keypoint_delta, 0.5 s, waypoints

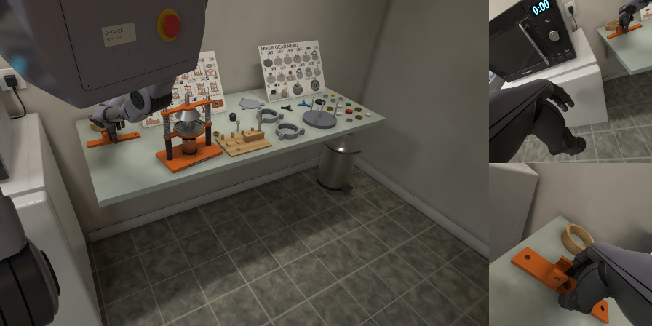R -504 684 1091, 0 100 0, -48 0 87, 33, tips 15 20 124, 22 68 126, 5 68 125, -11 40 66, -27 38 59. L -523 531 421, 20 98 5, 75 -12 -65, 59, tips 15 -9 124, 24 -84 125, 5 -84 126, -11 -40 66, -27 -37 60. Base. Camera 1479, 3 58 81, 100 -6 0

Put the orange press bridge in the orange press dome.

R501482499491500515509501485t504537487i499482494m500481493r500500495l500500496 L500500500497500502504499496t500500500i500500500m500500500r500499499l500500500 B500500500
